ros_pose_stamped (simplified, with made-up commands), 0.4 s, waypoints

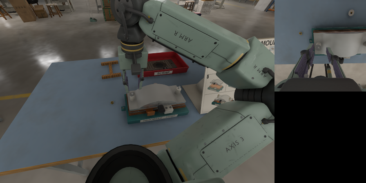R 526 -50 997, 0 1 -100, -3 -100 -1, 38. Base. Head -10 48. Camera 233 -13 1286, 66 -12 -74, -17 -98 0
pose: {position: {x: 0.5258, y: -0.0497, z: 0.9971}, orientation: {x: -1.000, y: 0.016, z: -0.001, w: 0.003}}
gripper: {position: 0.0380}
base: {forward: 0.0000, left: 0.0000, turn_left: 0.000}
head: {pan: -0.174, tilt: 0.836}

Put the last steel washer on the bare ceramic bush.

pose: {position: {x: 0.6141, y: -0.1543, z: 0.9912}, orientation: {x: -0.970, y: 0.241, z: 0.000, w: 0.002}}
base: {forward: 0.0000, left: 0.0001, turn_left: 0.000}
